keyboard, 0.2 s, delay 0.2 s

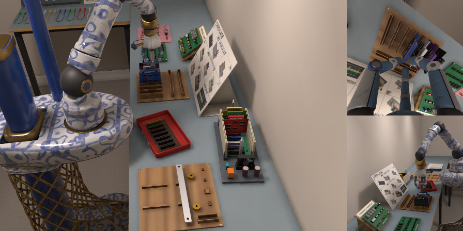R -126 868 1475, 0 100 -1, -9 1 100, 20, tips 0 -18 147, 16 9 147, -15 9 146. Base. Camera 1003, -2 63 78, 100 3 0

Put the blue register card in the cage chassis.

> f1 w1
